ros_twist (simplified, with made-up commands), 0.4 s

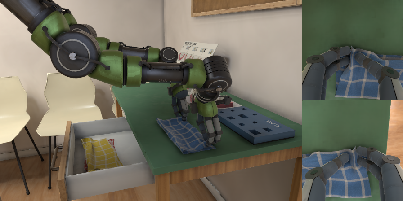R 685 -236 801, 14 0 -99, 2 -100 0, 13, tips 0 -15 145, 12 15 146, -12 15 146. L 686 -27 800, 14 0 -99, 2 -100 0, 8, tips 0 13 144, 12 -12 145, -12 -12 145. Base. Camera 333 -838 1147, 26 92 -30, 96 -28 -4

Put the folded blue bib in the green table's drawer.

right_twist: {linear: {x: 0.000, y: 0.000, z: 0.000}, angular: {x: 0.00, y: 0.00, z: 0.00}}
right_gripper: {position: 0.003}
right_thumb: {thumb_x: 0.000, thumb_y: -0.004, thumb_z: 0.006}
right_index: {index_x: 0.000, index_y: -0.002, index_z: 0.002}
right_middle: {middle_x: 0.000, middle_y: -0.001, middle_z: 0.002}
left_twist: {linear: {x: 0.000, y: 0.000, z: 0.000}, angular: {x: 0.00, y: 0.00, z: 0.00}}
left_gripper: {position: 0.000}
left_thumb: {thumb_x: 0.000, thumb_y: -0.012, thumb_z: 0.000}
left_index: {index_x: 0.000, index_y: 0.010, index_z: 0.001}
left_middle: {middle_x: 0.000, middle_y: 0.009, middle_z: 0.001}
cmd_vel: {linear: {x: 0.000, y: 0.000}, angular: {z: 0.000}}
